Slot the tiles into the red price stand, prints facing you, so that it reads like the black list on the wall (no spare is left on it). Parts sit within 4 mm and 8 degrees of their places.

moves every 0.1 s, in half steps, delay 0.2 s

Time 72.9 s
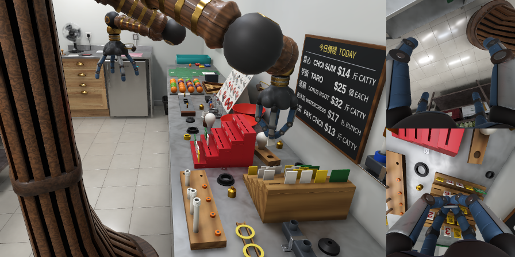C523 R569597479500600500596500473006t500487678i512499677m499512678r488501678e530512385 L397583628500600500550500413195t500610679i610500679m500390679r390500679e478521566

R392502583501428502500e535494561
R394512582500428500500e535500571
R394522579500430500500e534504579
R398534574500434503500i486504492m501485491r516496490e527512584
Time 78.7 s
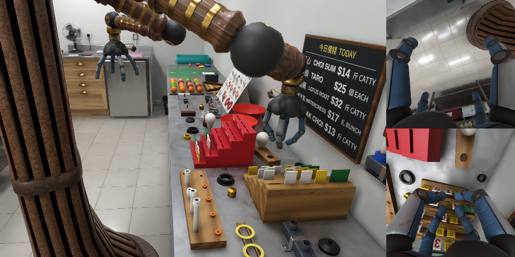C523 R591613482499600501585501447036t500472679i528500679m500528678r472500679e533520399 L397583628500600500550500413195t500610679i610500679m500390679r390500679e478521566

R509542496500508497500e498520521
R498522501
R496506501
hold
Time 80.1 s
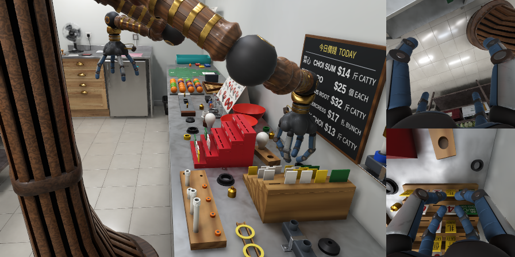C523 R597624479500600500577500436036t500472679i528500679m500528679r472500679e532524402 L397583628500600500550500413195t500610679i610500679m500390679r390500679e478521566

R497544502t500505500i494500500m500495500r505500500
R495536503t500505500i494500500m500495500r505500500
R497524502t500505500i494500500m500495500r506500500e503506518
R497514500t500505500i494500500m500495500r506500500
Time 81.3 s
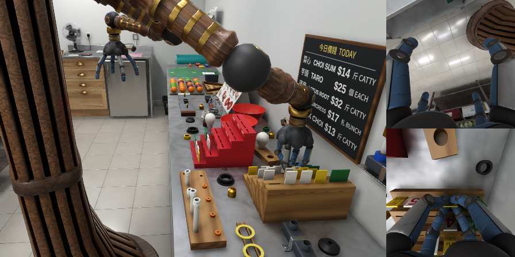C523 R597637480500600500577500437008t500487679i512499679m499514678r486501679e530529408 L397583628500600500550500413195t500610679i610500679m500390679r390500679e478521566

R496464501m502485491r517498490
R496436501
R491412501500496500500e515462477
R477392506500488500500e518450470
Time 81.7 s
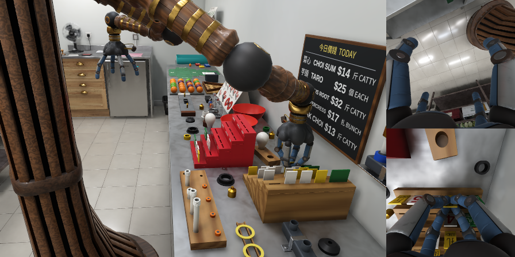C523 R597633480501600500577500437006t500488678i511499679m499513677r487501678e531528406 L397583628500600500550500413195t500610679i610500679m500390679r390500679e478521566

R459382514500478503500e514450468
R433390523500462503500e512452469
R411406531498448501500e510456473
R392432537498436501500r517497490e508466484
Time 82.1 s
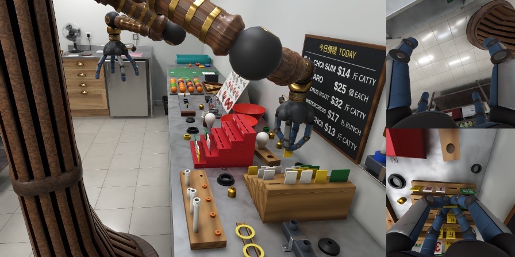C523 R591608482501600500585499447006t500488678i511499679m499513677r487501678e533516395 L397583628500600500550500413195t500610679i610500679m500390679r390500679e478521566

R380456541500430503500e510474493
R374478543500426503500m503486491r516496490e511482505
R370496545500424503500e514488517
R370512545498424504500
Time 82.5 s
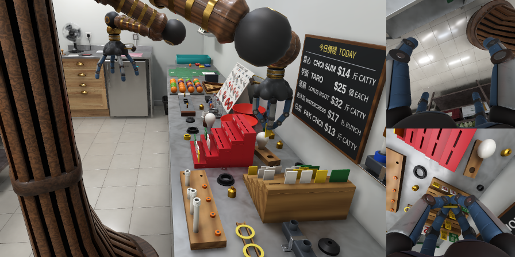C523 R571596489502600500599498486006t500488678i511499679m499513677r487501678e534511391 L397583628500600500550500413195t500610679i610500679m500390679r390500679e478521566

R372526544498424504500
R378538542500428503500e517508545
R387546538501434502500e516510550
R409550530501446502500i483502489m504487492
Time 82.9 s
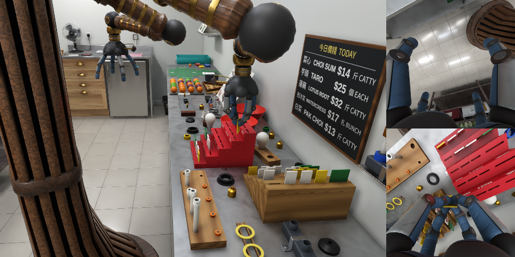C523 R543598498501600500591499542006t500488678i511499679m499513677r487501678e537510396 L397583628500600500550500413195t500610679i610500679m500390679r390500679e478521566

R433552523501462502500
R462544512498478501500
R483534504500490500500r516495490
R493518500
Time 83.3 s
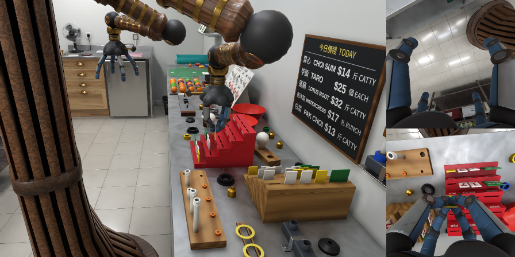C523 R524609505501600500566499575006t500488678i511499678m499513677r487501678e539513405 L397583628500600500550500413195t500610679i610500679m500390679r390500679e478521566

hold
hold
hold
R498514501498500504500
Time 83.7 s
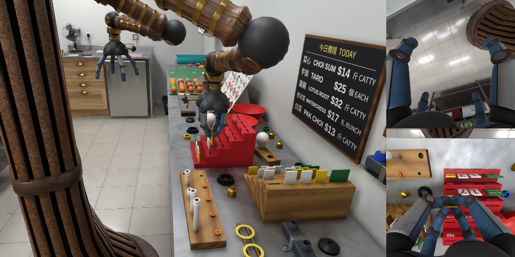C523 R522614505501600500563500578006t500488678i511499678m499513677r487501678e538516406 L397583628500600500550500413195t500610679i610500679m500390679r390500679e478521566

R500530500497498507500
R498538501499498506500
R497538500t499512493r516494490
R497530500e496512508
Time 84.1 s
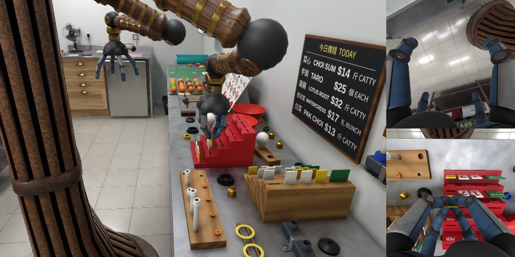C523 R522617505498600499562502578006t500488678i511499678m499513677r487501678e538517407 L397583628500600500550500413195t500610679i610500679m500390679r390500679e478521566

R497520500e499506506
R497518500m505487492e499506506
R497518500
R498516501
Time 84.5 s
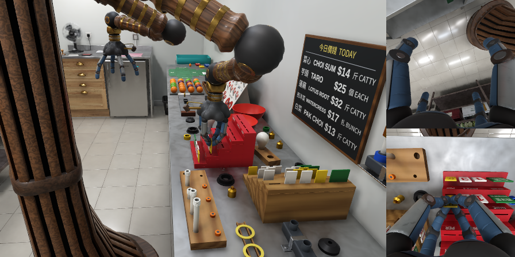C523 R522624505497600499562503578006t500488678i511499678m499513677r487501678e537520409 L397583628500600500550500413195t500610679i610500679m500390679r390500679e478521566

R497516500
R497510500
Rt499512493i482503489m505487493r516493491
hold
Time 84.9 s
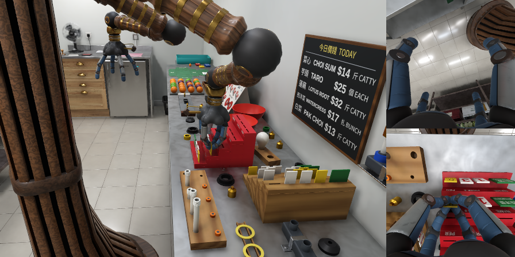C523 R522628505497600499562503578006t500488678i511499678m500513677r487501678e536522409 L397583628500600500550500413195t500610679i610500679m500390679r390500679e478521566

hold
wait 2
R498500497
hold
hold
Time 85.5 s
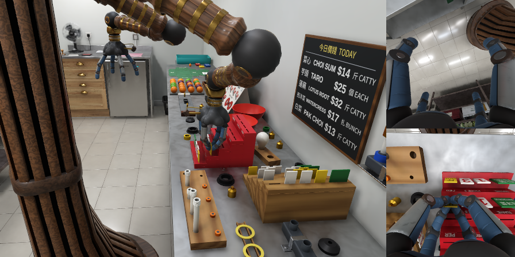C523 R522629505497600499562503578006t500488678i511499678m499513678r487500678e536522409 L397583628500600500550500413195t500610679i610500679m500390679r390500679e478521566

hold
Rt500506497i491502495m503494497r508496496
R497500500t500499500i499500500m500499500r501500500
Ri501500500m500501500r499500500
Rt500499500i501500500m500502500r499500500
R497498500t500498499i502501499m501502499r498499499
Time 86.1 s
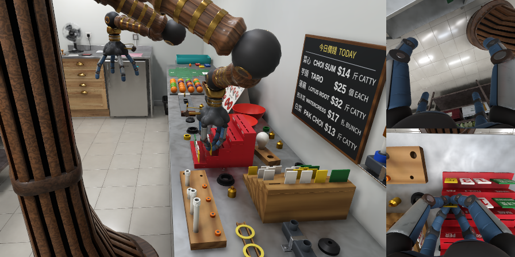C523 R522629505497600499562503578007t500487679i512499679m499514678r487501679e536522409 L397583628500600500550500413195t500610679i610500679m500390679r390500679e478521566

R499494498t500497499i503501499m501503499r497499499
R500482500t500491499i512501499m501510500r490499499
R500468500500502500500t500487501i516501500m501514501r485499500
R503444498500504500500t500490501i512500501m501511502r489499501
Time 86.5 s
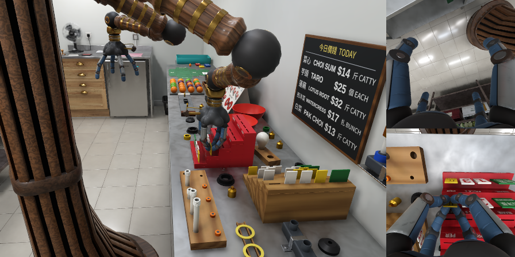C523 R522629505497600499562503578012t500484678i514499678m499516677r485501678e536522409 L397583628500600500550500413195t500610679i610500679m500390679r390500679e478521566

R514424495500510500500t500495501i506500501m500505501e514464485
R547420487500526500500r499500501e510460473
R582426477500542500500
R606444469500554500500
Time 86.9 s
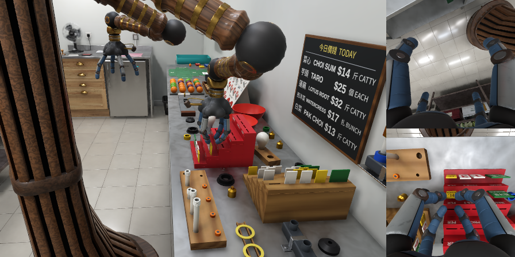C523 R525615504497600500567502574036t500472679i528500679m500528679r472500679e538515404 L397583628500600500550500413195t500610679i610500679m500390679r390500679e478521566

R616462467499560498500
R621476463499564498500e492496479
R621486463500566497500e495498486
R622496465500566497500e496506498
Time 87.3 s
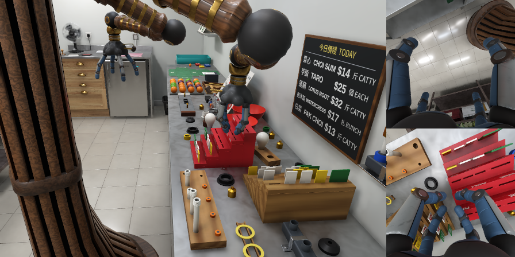C523 R545605499497600500589502546036t500472679i528500679m500528679r472500679e536512397 L397583628500600500550500413195t500610679i610500679m500390679r390500679e478521566

R621504466498564497500e500510510
R621514466498564497500e503514522
R619522467499562496500e506514530
R616532467499562496500e510514539
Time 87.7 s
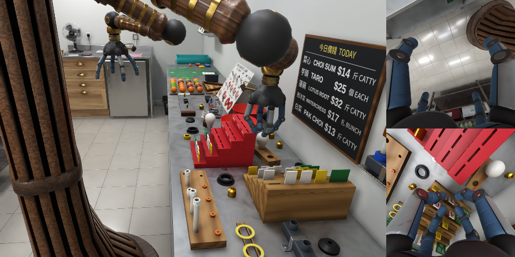C523 R576604490498600501600502491036t500472679i528500679m500528679r472500679e535513397 L397583628500600500550500413195t500610679i610500679m500390679r390500679e478521566

R610544469498558497500
R592556474498548497500
R569560480499538496500
R539556490499522496500
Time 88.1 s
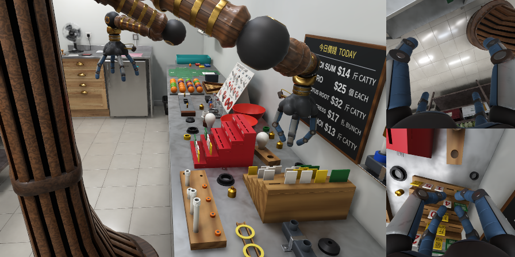C523 R602613483498600501586502448036t500472679i528500679m500528679r472500679e537517406 L397583628500600500550500413195t500610679i610500679m500390679r390500679e478521566

R517544496498510494500
R501524502
hold
hold
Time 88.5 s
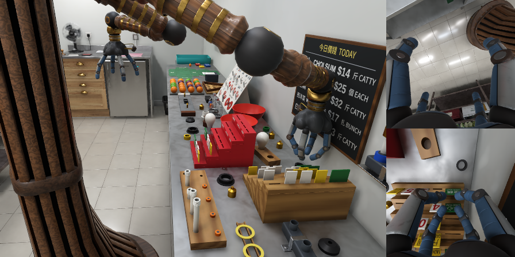C523 R610623480499600500577501436036t500472679i528500679m500528679r472500679e537521412 L397583628500600500550500413195t500610679i610500679m500390679r390500679e478521566

R497498500
hold
hold
hold
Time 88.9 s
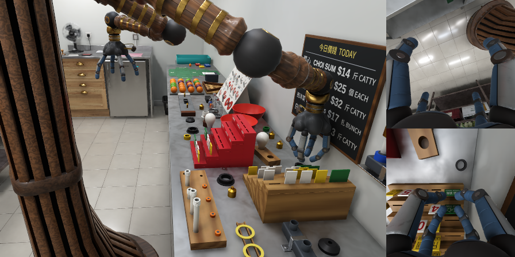C523 R610624480500600500577500436036t500472679i528500679m500528679r472500679e537522412 L397583628500600500550500413195t500610679i610500679m500390679r390500679e478521566

R495514503t500501500r501500500e505500518
R496532505501498502500t500505500i496500500m500496500r505500500
R498542504
R497544502t500505500i495500500m500495500r506500500
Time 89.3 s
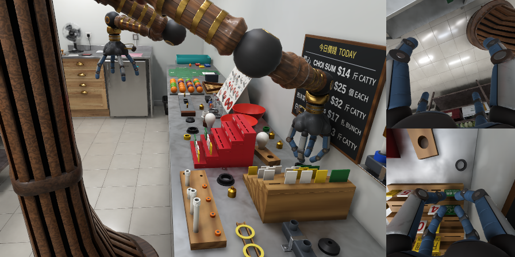C523 R610626480500600500577500436036t500472679i528500679m500528679r472500679e537522413 L397583628500600500550500413195t500610679i610500679m500390679r390500679e478521566

R496538501t500505500i495500500m500495500r506500500
R496524498t500505500i495500500m500495500r506500500
R496512501t500505500i495500500m500495500r506500500
R497504502t500505500i495500500m500495500r506500499
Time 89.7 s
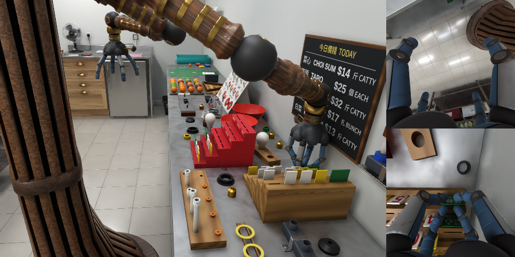C523 R610636481499600500577501437024t500479679i522500679m500522679r479500679e536526418 L397583628500600500550500413195t500610679i610500679m500390679r390500679e478521566

Rt500505500i495500500m500495500r506500499
Rt500505500i495500500m500495500r506500500
Rt500501500i494500500m500494500r501500500
R497496500i494500499m500494499
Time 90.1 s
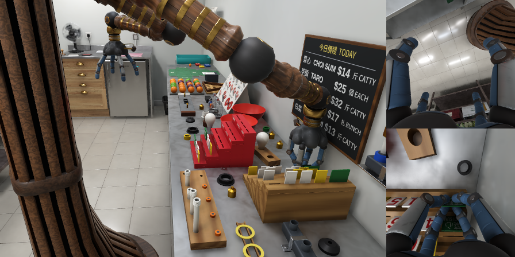C523 R610638481499600500577501437014t500484679i517500679m500518679r485500679e535527419 L397583628500600500550500413195t500610679i610500679m500390679r390500679e478521566

R497494500t500503499i498500499m500498499r504499498
R497490500t500508496i493501495m501493495r511499494
R497478500t500512494i487501492m501487492r518499491
R496464501t500514492i482501489m501482489r521499488e510482493
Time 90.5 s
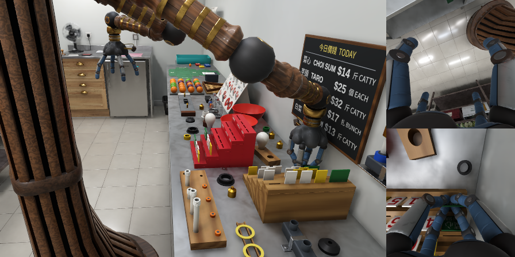C523 R610637481499600500577501437009t500486680i514499679m499514680r486501680e535527418 L397583628500600500550500413195t500610679i610500679m500390679r390500679e478521566

R496442501i483501490r519498489e513474484
R494422502500498500500t500512493i484501490e513468476
R484400512500492500500e514460471
R469388522500484500500e514456471
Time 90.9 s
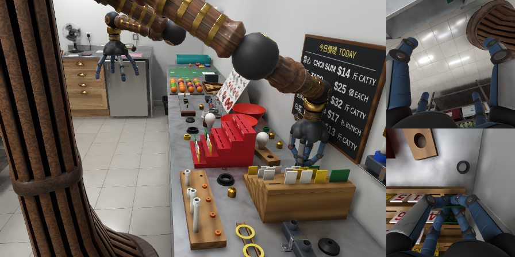C523 R610628481500600500577500437005t500488679i512499678m499513678r488502679e537521412 L397583628500600500550500413195t500610679i610500679m500390679r390500679e478522566

R451390535500474500500e514458478
R436402548498466501500e514462488
R422422560500458503500e516468501
R411438568500450503500e515474511
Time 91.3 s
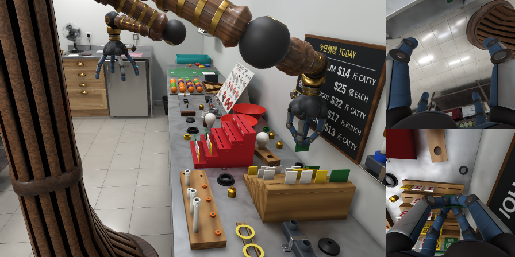C523 R604607485501600501584500446005t500488679i512499678m499513678r488501679e538514405 L397582628500600500550500413195t500610679i610500679m500390679r390500679e478521566

R404452572500446503500e516480523
R401466578500446503500e517484532
R399478579500444503500e517490542
R396488578500442500500i485502491r519496489e516498550
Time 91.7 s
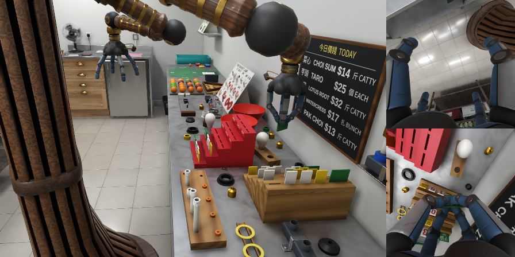C523 R586593499501600500598499479005t500488679i512499678m499513678r488501679e541508405 L397583628500600500550500413195t500610679i610500679m500390679r390500679e478521566

R396496578500444500500e516498557
R398504577500444503500e516500564
R401512578500444503500e514504571
R401518578501444502500e510508576
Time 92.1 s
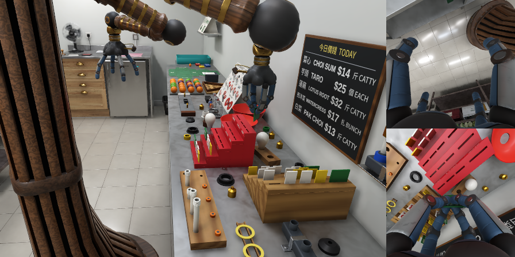C523 R561590518501600500596499527005t500488679i512499678m499513678r488501679e545506418 L397583628500600500550500413195t500610679i610500679m500390679r390500679e478521566

R403526574501446502500e505512577
R410532566500452500500e501514575
R426534552502460499500e497516566
R446534538503470500500e496516549
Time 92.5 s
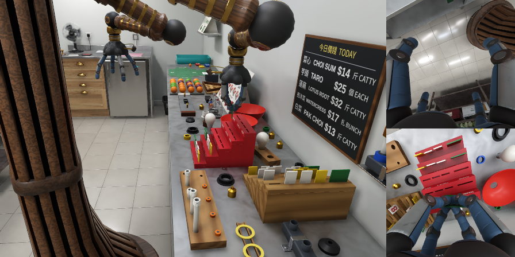C523 R543595533500600500580500560005t500488679i512499678m499513678r488501679e547507430 L397583628500600500550500413195t500610679i610500679m500390679r390500679e478521566

R469534522501484502500
R487526509501494502500
R496514501
hold
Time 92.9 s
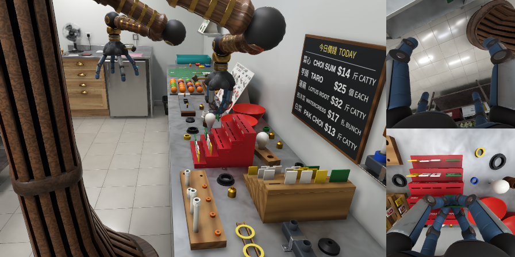C523 R531603542500600500564500577005t500488679i512499678m499513678r488501679e546511441 L396583628500600500550500413195t500610679i610500679m500390679r390500679e478522566

Ri485503491r519495489
hold
hold
R499510498
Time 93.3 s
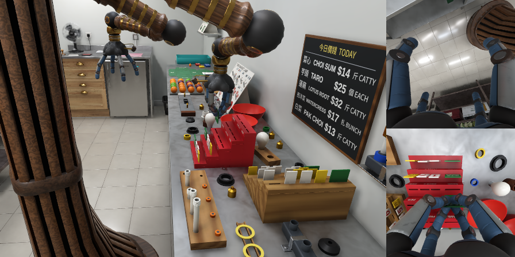C523 R530605542500600500563500578005t500488679i512499678m499513678r488501679e546512441 L397583628500600500550500413195t500610679i610500679m500390679r390500679e478522566

R500528497497500500500
R499538498496500501500
R498540501
R500534500
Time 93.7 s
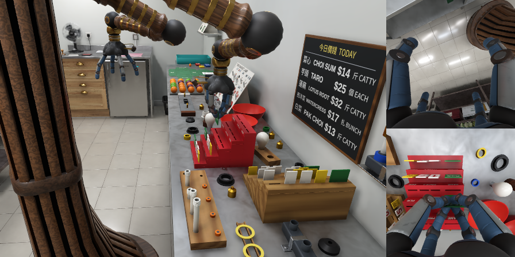C523 R530608542499600499563501578005t500488679i512499678m499513678r488501679e545513442 L396583628500600500550500413195t500610679i610500679m500390679r390500679e478522566

R499524498
R498518497e497504507
R498516497t499512493r519494488
R499516498
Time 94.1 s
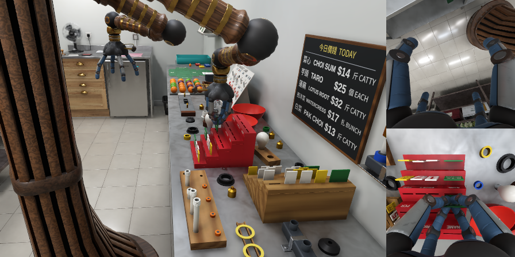C523 R531615542499600498563502578005t500488679i512499678m499513678r488501679e543517444 L397583628500600500550500413195t500610679i610500679m500390679r390500679e478522566

R499518498
R499514498
R497504500
hold
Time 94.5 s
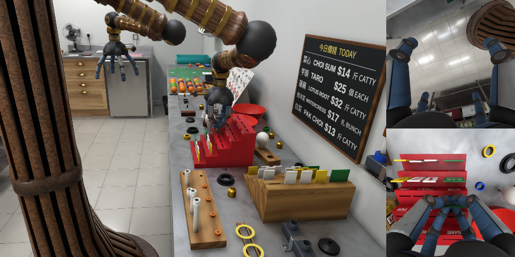C523 R531620542499600498563502577005t500488679i512499678m499513678r488501679e542518444 L397583628500600500550500413195t500610679i610500679m500390679r390500679e478521566

hold
hold
R499500498t499508496i490502495m500489494r513496493
Rt500502499i498501499m500497499r503499499
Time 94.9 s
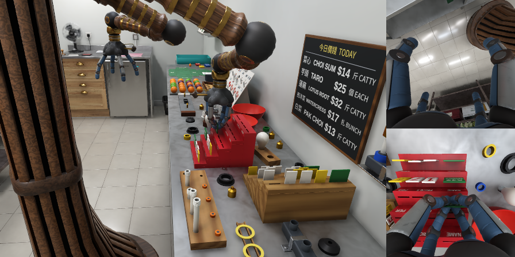C523 R531620542499600498563502578005t500488679i512499678m499513678r488501679e542519444 L397583628500600500550500413195t500610679i610500679m500390679r390500679e478521566

Rt500499500i501500500m500501500r499500500
Rt500499500i501500500m500501500r499500500
Rt500498499i502500499m500502499r498499499
R497496500t500498499i502501499m501502499r498499499
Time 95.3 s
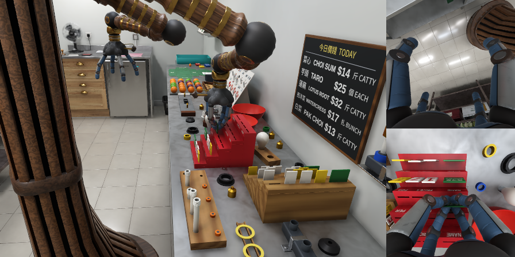C523 R531621542499600498563502578008t500487679i513499679m499514679r487502680e542519444 L397583628500600500550500413195t500610679i610500679m500390679r390500679e478521566

R497482500t500493499i508501499m501507499r492499499
R499468498500502500500t500486500i513501501m501513500r485499499
R501454492500504500500t500488500i512501501r487499500
R508446480500508500500t500493500m500507501r492499500e513472481
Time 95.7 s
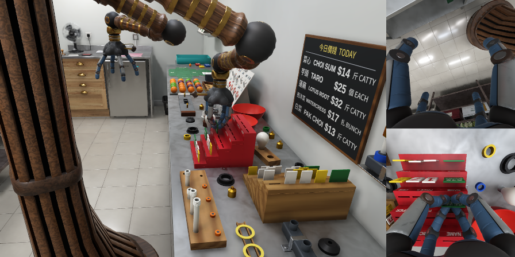C523 R530619542499600498563502578014t500483678i516499677m499517678r484501679e542519444 L397583628500600500550500413195t500610679i610500679m500390679r390500679e478521566

R525444448500518500500e513470449
R540450418500530500500e505480413
R551458395500540500500e496486390
R554464386500544500500e488486386
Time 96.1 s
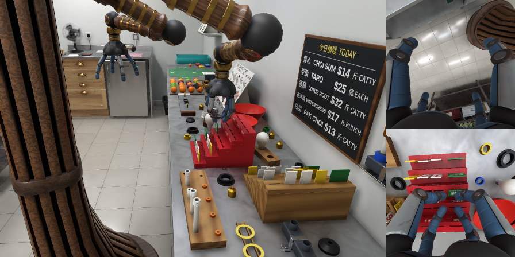C523 R535607535499600499571501570036t500472678i527500678m500527679r472500678e545512431 L396583629500600500550500413195t500610679i610500679m500390679r390500679e478521566

R556470385500546500500e480488389
R557474386500546500500e474488394
R557476386498546501500e468488400
R556480385498546501500e465488405
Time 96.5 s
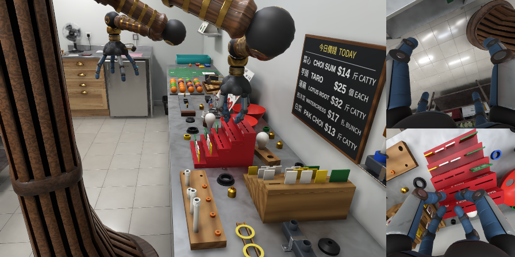C523 R545600513499600500589501546036t500472678i528500678m500527679r472500678e542510411 L397583628500600500550500413195t500610679i610500679m500390679r390500679e478521566

R556482385499546498500e459492411
R557484384499544498500e457492418
R557486384500544500500e456488423
R556488385500546500500e457492435
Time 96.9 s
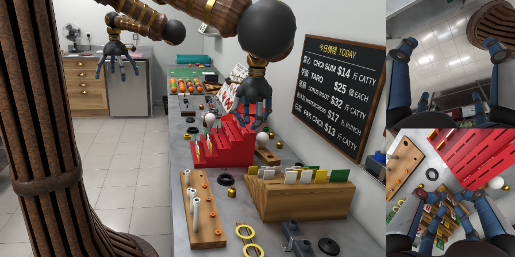C523 R560595485499600501600501508036t500472678i528500678m500527679r472500678e531507383 L397583628500600500550500413195t500610679i610500679m500390679r390500679e478521566

R557490386497546500500e458496444
R557492386497546500500e460496450
R556496385499546498500e462496456
R557500386499546498500e465498464
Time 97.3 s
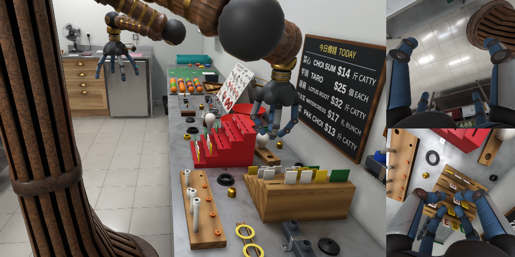C523 R572593462499600501598501478036t500472678i528500678m500527679r472500678e522506371 L397582628500600500550500413195t500610679i610500679m500390679r390500679e478521566

R549506397499542498500e473502475
R541514412499534498500e481504484
R529520440499524498500
R516520467499514498500
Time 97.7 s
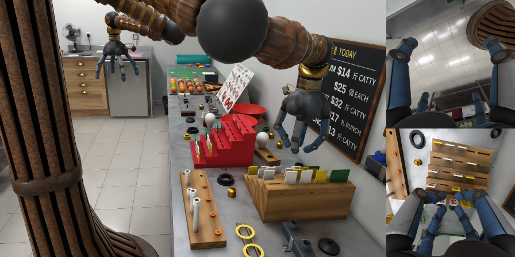C523 R585594437499600501584501446036t500472678i528500678m500527679r472500678e514506362 L397582628500600500550500413195t500610679i610500679m500390679r390500679e478521566

R505512487
hold
R497498502499500498500
hold
